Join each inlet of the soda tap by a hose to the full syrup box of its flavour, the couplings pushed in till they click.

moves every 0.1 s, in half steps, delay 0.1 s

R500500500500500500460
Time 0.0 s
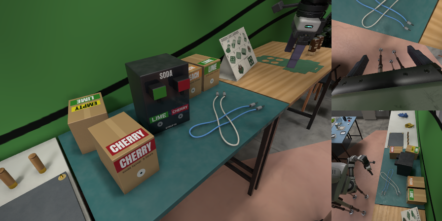C534 R597558398494599515540488591110e620555320

R496510511500502500460e504496499
R488524528502504502460e508486501
R480542550505510503460e495494507
R472556565509518507460
R464568581514530510465
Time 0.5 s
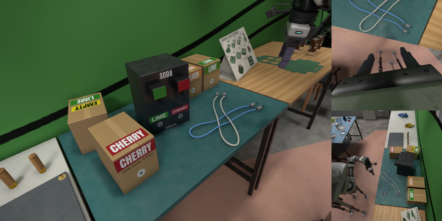C534 R593565406493598518546487588058e618555322

R458574594520538513500
R458578602523544517500
R458580604525548518500
R458580604525548518500
R458578604525550518500
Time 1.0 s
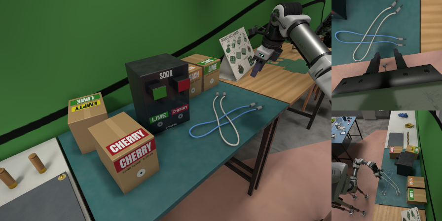C534 R582585431491592539576481562038e603574330

R460578604525550518500
R460578604528550520500
R460578602528550520500
R460578602525550518500
R462580601525548518500
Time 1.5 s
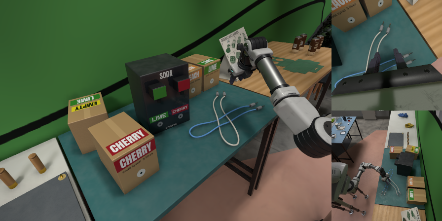C534 R572604456499580560597486520038e593597343

R464580601525548518500
R469576594523544517500
R473572583521538515500
R480562566516526512500
R490552550509516507500
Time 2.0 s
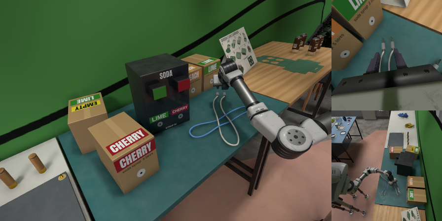C534 R565623478513569571599498484038e590615359

R497534531505508503500
hold
hold
hold
R498500500
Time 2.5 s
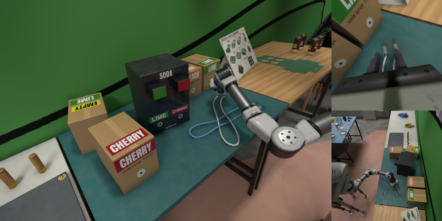C534 R564627482515568572598500480038e590617362

R499504504500500500496
R494518515
R492532528498498500500
R494546535
R498550535
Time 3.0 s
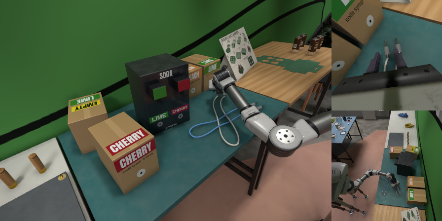C534 R563633487514569571598500481034e589619366

R498544527
R501530518500500502500
R501516508
hold
hold
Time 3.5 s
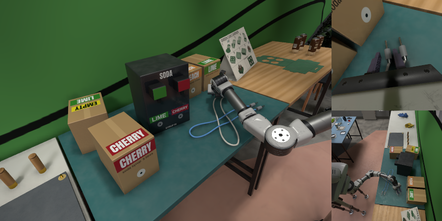C534 R563640491513569571598500481034e589622369

R500502500500500500466
hold
hold
hold
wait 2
R498496500
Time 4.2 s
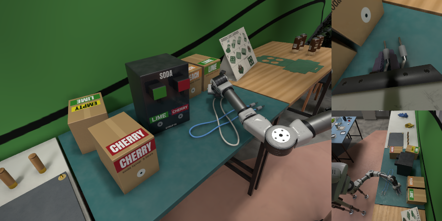C534 R563640491514569571598500481016e589622369

R496476499
R493452495
R491438491
R488440490
R491464493
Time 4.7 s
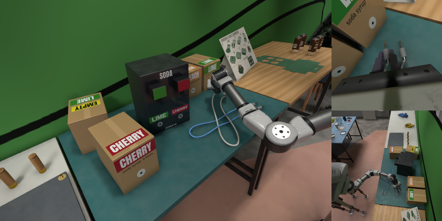C534 R561629489513569571598500481016e587616368

R495486497
hold
hold
hold
R489490482498498500500
R477484459498496500500
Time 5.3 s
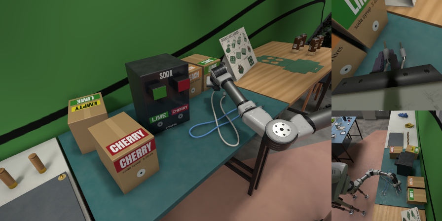C534 R561627489514569571598500481016e587615368

R463484431498492502500
R455492412498490502500
R451498397498488502500e524512433
R448500391498486502500
R445502387498486502500
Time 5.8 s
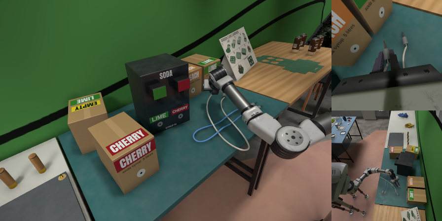C534 R551625469507570571599502489016e592616353

R445504387496486503500
R445506387496486503500
R445506387497484505500
R441506388499482504500
R436506391499482504500
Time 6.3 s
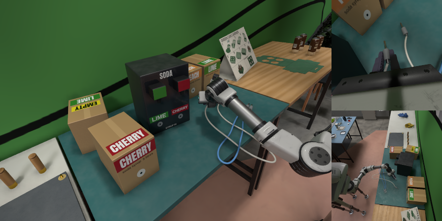C534 R539626443497571570600504500016e598617341

R427506396499480504500
R418506404499478506500
R407506414501476508500
R398506423502474510500
R390504433502470512500
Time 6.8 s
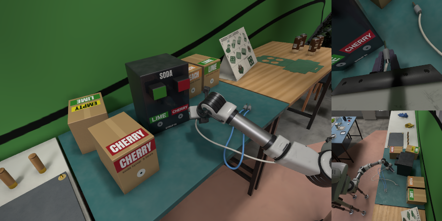C534 R517628416479570568597509520016e603616333

R387504441502470512500
R395504452504472510500
R407504462504476510500
R427502477501482508500
R448502490501486506500
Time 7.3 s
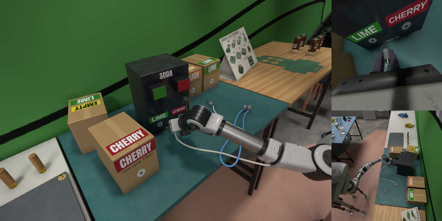C534 R492629402459566563589516542016e599613338

R472502501
hold
hold
hold
R500500500
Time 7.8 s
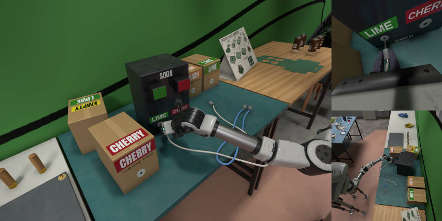C534 R487629402455565561587517547016e597612340

hold
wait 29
R499500504500502502500
R495502509502504502500
R494504511
R494504511
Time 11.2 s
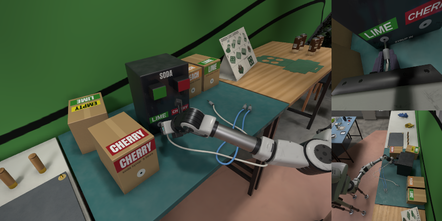C534 R486630403455564563588517545016e597612341

R494500511
R494500511
R494500511
R494500511
R496500511
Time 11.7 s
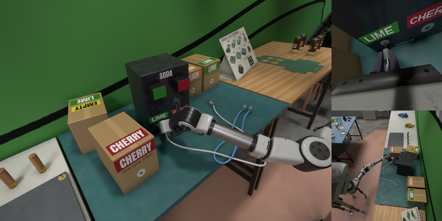C534 R485630406455564562588517545016e595612343

R496500511
R494500513
R492500515
R491500518
R490500516
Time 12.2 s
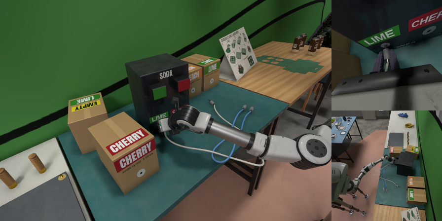C534 R484630408456564562588517545016e594611345

R491500518
R489500520
R488500524
R484500527
R483500531
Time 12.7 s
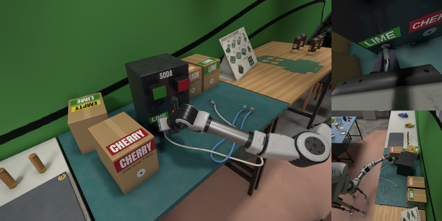C534 R484630408457565562588516545016e593610346

R481500535
R498504502500500500500
hold
hold
hold
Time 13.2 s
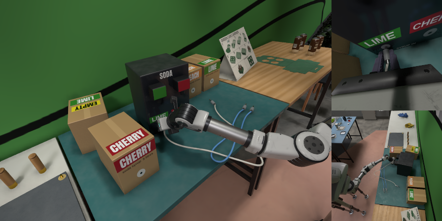C534 R483630408456566561588516545016e593610346

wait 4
R499502504
R497502509
R494502511
R492502515
R491502520
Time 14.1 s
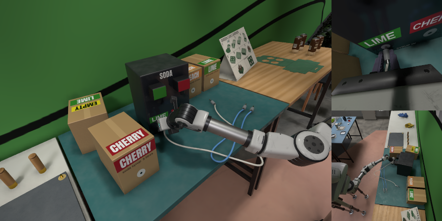C534 R483630408457566561588515545016e593609347

R488502524
R486502527
R483502531
R481502535
R480502538
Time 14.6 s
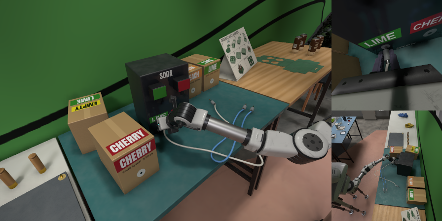C534 R483630409459568561588514544017e592608348

R480502538
hold
R491500518
R492500513
R495500509
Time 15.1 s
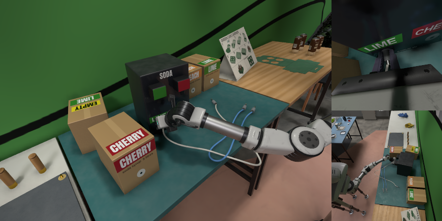C534 R482630411458567561588515545016e591608350

R497500505
R500500502
R502500498
R504500497
hold
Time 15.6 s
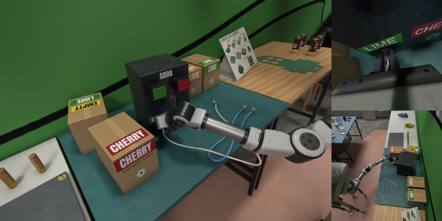C534 R482630411457566561588516545016e592609349

hold
R500500500500500500500
hold
hold
hold
R500500498500500500521
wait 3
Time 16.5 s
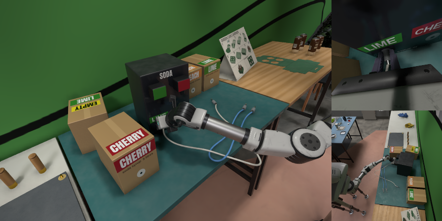C534 R482630411456566561588516546032e592609348

hold
hold
R502496498
R510480488500502500500
R525460478
R554454483502504498500
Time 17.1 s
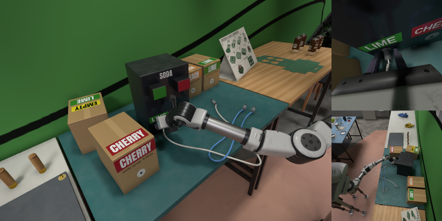C534 R483628409457566561588516545037e593608346

R584462503501506496500
R607480525499510494500
R622492541497512492500
R628500554494512489500
R626502563492510487500
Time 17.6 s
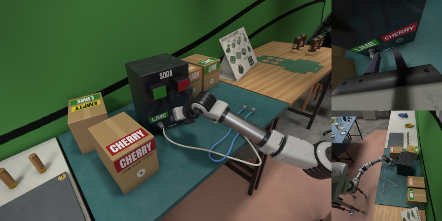C534 R507621413463568563591513539037e602611332

R621502574490510485500
R614504579488508486500
R609504588488510486500
R602504595490510485500
R595504600490508487500
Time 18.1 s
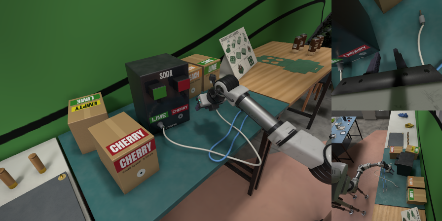C534 R535621433475577558595507532037e601607333

R588506603492508489500
R576508597492508491500e464488554
R564514585494506491500e468498556
R545524566497504494500e477504546
R526530546497502496500
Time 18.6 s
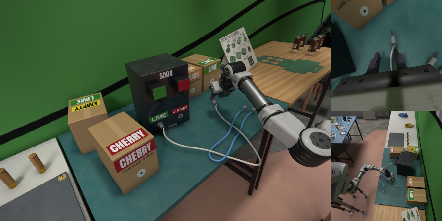C534 R554623456485583554597500526037e592604346

R510522523
hold
R500500500
hold
hold
hold
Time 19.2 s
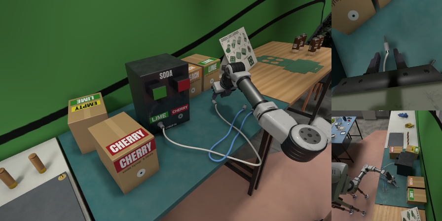C534 R556627461486583553597500526037e592605348

R496516511
R492534524
R491550532498502500500
R493552530
R493544521
R496534513
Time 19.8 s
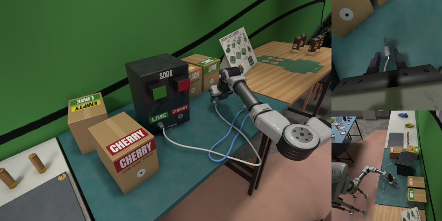C534 R554636467487584553597500525037e590609353

R497518507
hold
hold
R502500500500500500462
hold
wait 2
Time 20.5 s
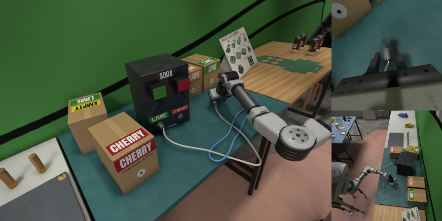C534 R554640468486584553597500525037e590610354

hold
hold
R500496500
R501476504
R499454508
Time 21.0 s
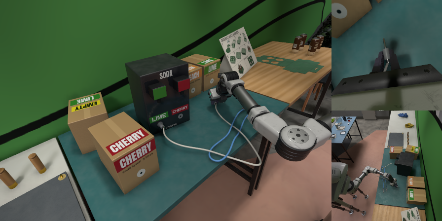C534 R554639468487584553597500525016e590609354

R500440514
R503440516
R502460512
hold
hold
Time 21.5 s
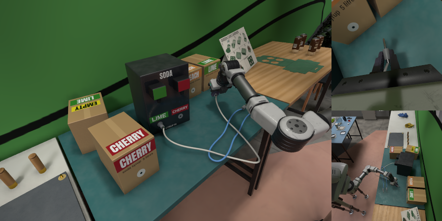C534 R554627471487584553597500525016e588603357

hold
hold
hold
R500500502
hold
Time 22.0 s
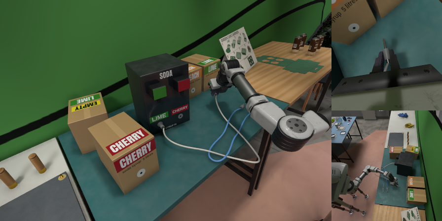C534 R554627471487584553597500525016e588603357

hold
hold
R509490517500496500500
R518482538500492500500
R532486562500484500500
R538498575500474500500
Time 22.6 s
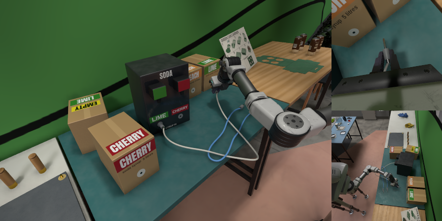C534 R557625478484584552595500530016e586600362

R547510588500464500500
R547516592500462502500
R544516584500464502500
R534514572502470500500
R521512555502478500500
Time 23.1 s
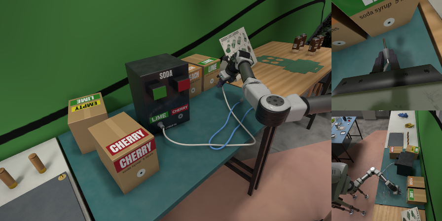C534 R568628499469584545582500557016e582596384

R509510541500486500500
R502506522500492500500
hold
hold
hold
R500500502
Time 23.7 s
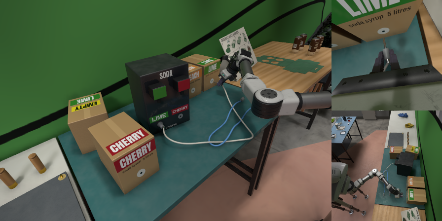C534 R569630504466584543578500562016e583596390

R497500507500498502500
R496500511
R496500513
R496500511502498500500
R494500511
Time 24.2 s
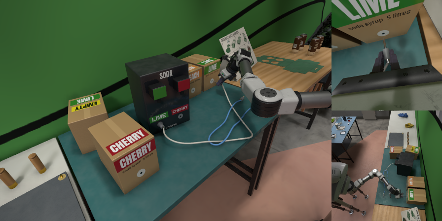C534 R568630506465583543578500563016e583595392

R494500511
R494500511500500502500
R494500511
R492500511
R491498509
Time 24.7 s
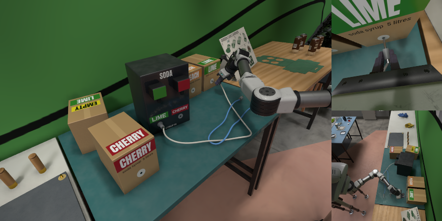C534 R567630509464583543577500563016e583595395

R493498509
R493500509
R491500509
R492500511
R490500512
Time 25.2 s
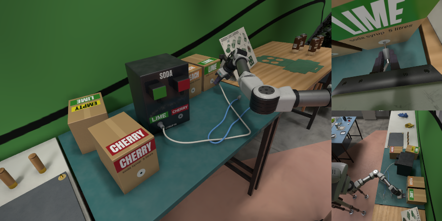C534 R565630511465583543577500563016e583595397

R488500514
R490500512
R488500514
R486500516
R485500519
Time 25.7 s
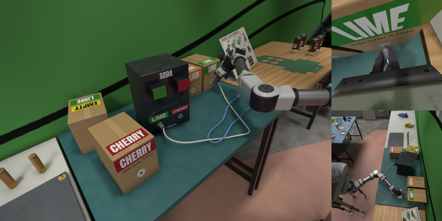C534 R564630512465584542577500563016e584595399

R483500521
R485500519
R485500519
R486500516
R484500517
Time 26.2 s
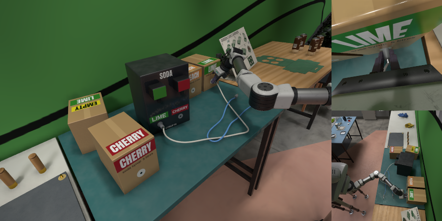C534 R562630514466584541577500563016e584594401

R486500516
R488500514
R491500509
R495500505
R498500502
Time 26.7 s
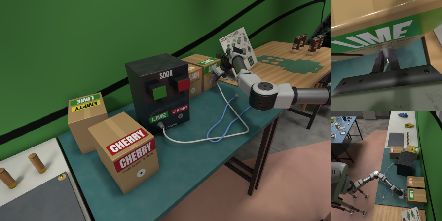C534 R562630514466584542577500563016e584594401

R502500500
R502500498
hold
hold
R500498500500500500500
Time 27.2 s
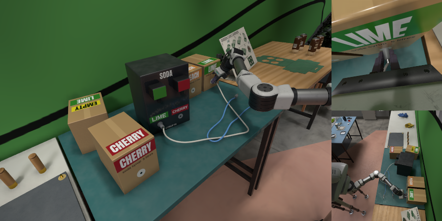C534 R562630514465583543577500563016e584595400

hold
hold
hold
R502500498500500500521
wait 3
R500500500
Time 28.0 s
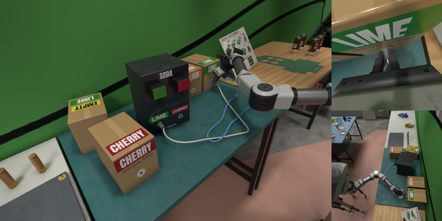C534 R562630514465583543578500563030e584594400

hold
R502496498
R508478489502500502500
R517460479502504502500
R525454466502518500500
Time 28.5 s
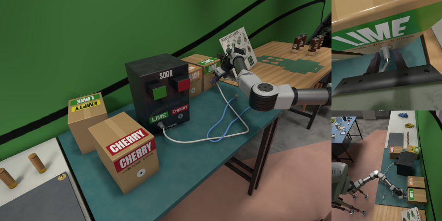C534 R563627513464583543578500563037e583593398

R531460454502534500500
R532476446504548499500
R533490442504558499500
R533498442504564497500
R533498442504564497500
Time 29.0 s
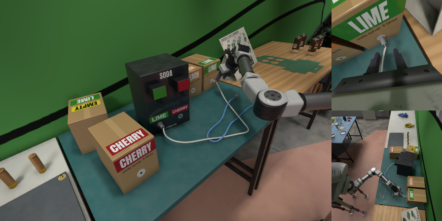C534 R571620501482581555595499532037e583596379

R531498442504564499500
R531500442504564499500e511544456
R533504440504564499500
R533506440504564497500
R533506440504564497500
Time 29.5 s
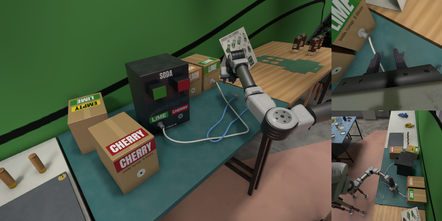C534 R579620486514579559597499477037e585606367

R533508442502564498500
R530512447502558500500
R527516455502550500500
R526526474502536498500
R522532488500524498500
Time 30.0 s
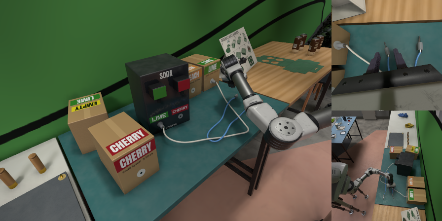C534 R587623473541577548576500434037e587612365

R516524497500512500500
hold
hold
hold
hold
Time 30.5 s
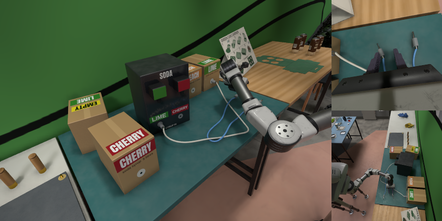C534 R589627472545577545570500429037e588614365

R498502502
R497508507496492503500
R496514513495484505500
R495520517493480505500
R493526519493478505500
R494534523491476508500
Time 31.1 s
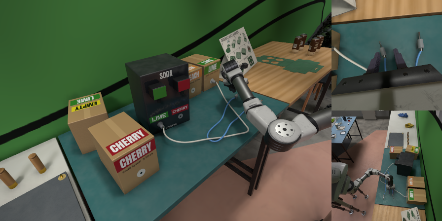C534 R588631475537581546579499438037e587613366

R496542525491478508500
R499542520495484505500
R502536514498492502500
R501522506
R501508504
